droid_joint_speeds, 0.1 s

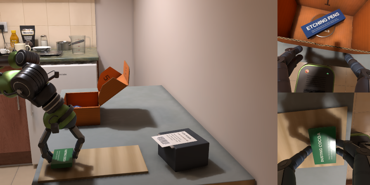R joints 34 -7 109 23 -70 144, 428 -407 36, 0 0 -100, -100 -1 0, 53, tips 0 -35 145, 12 35 147, -12 35 147. L joints -39 -23 120 18 -49 116, 375 2 54, 50 -1 -87, 6 -100 4, 100, tips 0 59 145, 12 -58 146, -12 -58 147. Torso joints 658. Base. Camera 522 -1218 444, 15 95 -27, 99 -16 0

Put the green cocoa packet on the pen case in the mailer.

[-0.32, -0.05, 0.56, -0.23, -0.37, 0.49, 0.70, 0.000, 0.000, 0.000, 0.000, 0.000, 0.000, 0.000, 0.000, 0.000, 0.00, 0.00, 0.00, 0.00, 0.00, 0.00, 0.20, 0.000, 0.000, 0.000, 0.000, 0.000, 0.000, 0.000, 0.000, 0.000, 0.000, 0.000, 0.000, 0.00]
